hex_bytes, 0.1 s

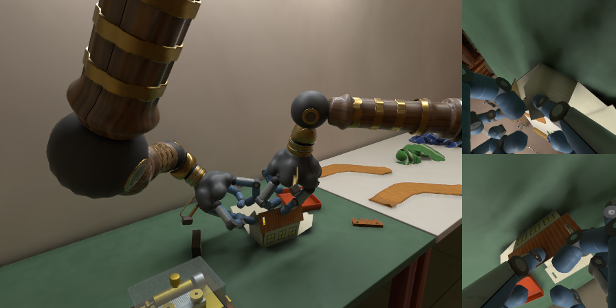R 123 381 681, -15 96 23, -52 -27 81, 15, tips 0 0 179, 35 0 132, 0 34 132, -34 0 132. L 31 419 700, 73 68 -7, -68 73 7, 15, tips 0 0 179, 34 0 132, 0 -35 133, -34 0 132. Base. Camera 496, -2 31 95, 100 5 0

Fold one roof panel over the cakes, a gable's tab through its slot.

7FD82F8098107FF800ECF8008008008008008008008008008008008007FC7FB808808803803EC5800800800800800800800800800800800800800800800
